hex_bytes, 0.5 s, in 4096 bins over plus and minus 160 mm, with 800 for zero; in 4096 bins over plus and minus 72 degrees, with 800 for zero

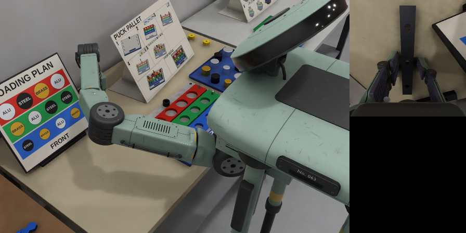R -286 963 1143, 0 100 0, -85 0 -52, 38. Base. Camera 985, 1 66 75, 100 -1 0

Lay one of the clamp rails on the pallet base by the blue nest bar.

7FD803803800800800FEF800800800
